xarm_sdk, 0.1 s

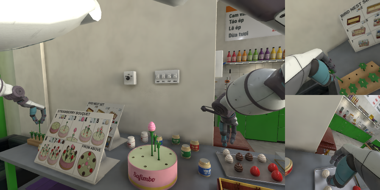R 865 -444 89, 1 1 -100, 88 -48 1, 45, tips 21 25 153, 34 90 155, 9 91 155. L 664 789 146, 1 0 -100, -100 -1 -1, 1, tips 22 -49 152, 34 -70 154, 9 -71 154. Base. Camera 34 -296 417, 92 37 -9, 37 -93 -2
right.set_servo_cartesian([865.2, -443.8, 89.3, 179.7, -0.6, 61.2])
right.set_gripper_position(320)
right.move_thumb(21.1, 25.4, 153.3)
right.move_index(33.6, 90.3, 155.0)
right.move_middle(9.2, 90.8, 154.6)
left.set_servo_cartesian([664.1, 789.1, 146.1, -179.6, -0.1, -89.7])
left.set_gripper_position(6)
left.move_thumb(21.7, -49.0, 152.2)
left.move_index(33.8, -70.0, 154.0)
left.move_middle(8.8, -70.5, 153.5)
base.move(0.0, 0.0, 0.0)

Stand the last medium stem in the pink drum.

right.set_servo_cartesian([865.0, -443.8, 89.0, 179.7, -0.6, 61.2])
right.set_gripper_position(322)
right.move_thumb(21.0, 25.5, 153.3)
right.move_index(33.1, 90.9, 154.9)
left.set_servo_cartesian([664.1, 789.1, 183.1, -179.7, -0.2, -89.8])
left.set_gripper_position(0)
left.move_thumb(23.3, -63.5, 147.1)
left.move_index(32.2, -62.7, 151.5)
left.move_middle(8.1, -64.4, 150.4)
base.move(0.0, 0.1, 0.0)
